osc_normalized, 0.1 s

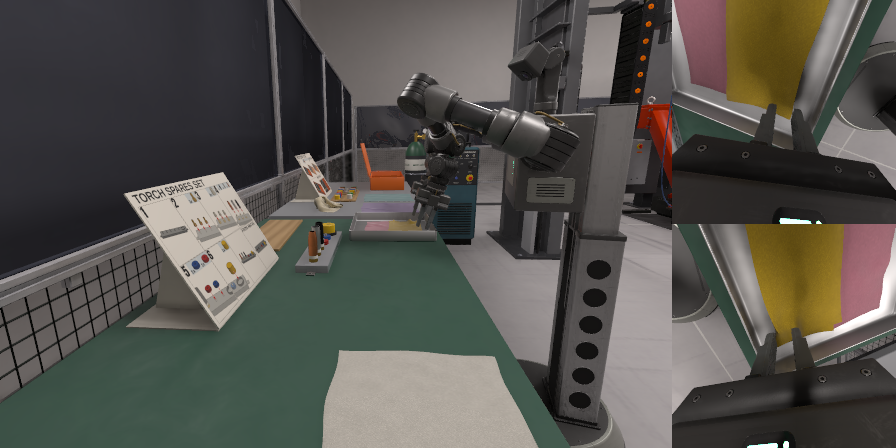R 450 -129 47, 28 7 -96, 93 22 29, 22. L 407 62 48, 29 7 -95, -93 -21 -30, 22. Base. Camera 258 1339 349, 34 -91 -23, -94 -34 -3

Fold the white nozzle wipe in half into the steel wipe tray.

[-0.004, 0.002, 0.058, -0.010, 0.030, 0.003, 0.59, -0.005, -0.002, 0.055, -0.009, 0.029, -0.003, 0.59, 0.000, 0.000, 0.000]
